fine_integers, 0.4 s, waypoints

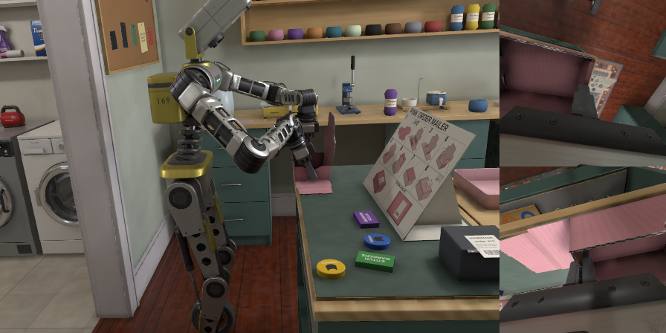R 438 -92 893, 42 1 -91, -2 100 0, 2. L 426 73 941, 0 12 -99, -3 99 12, 0. Base. Camera 323 -1507 1375, -7 95 -30, 100 6 -5
43820,-9160,89327,-220,27035,41,236,42593,7306,94118,-483,31319,1852,0,0,0,0

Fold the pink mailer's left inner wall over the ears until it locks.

43917,-9119,89325,-313,27017,84,0,42672,7716,95098,-495,31397,574,2291,0,-4,-10
